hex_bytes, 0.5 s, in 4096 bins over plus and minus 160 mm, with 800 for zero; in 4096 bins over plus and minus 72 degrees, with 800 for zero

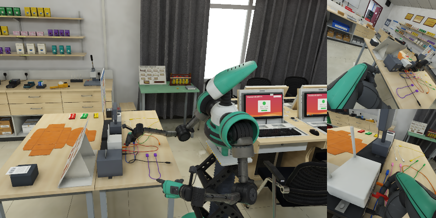R -245 846 1507, -41 91 -6, -15 0 99, 1, tips 17 35 106, 18 56 109, 6 46 63, -10 44 56, -22 42 51. L 53 718 944, -1 40 91, 100 -1 1, 72, tips 15 12 123, 15 -106 124, 6 -44 74, -10 -40 67, -21 -39 60. Base. Camera 934, 1 35 94, 100 -3 0

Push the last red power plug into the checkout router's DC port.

8657F082D800800800FE6800800800800800800800800800800800800800800800800800800800800800401800800800800800800800800800800800800800800800800800800
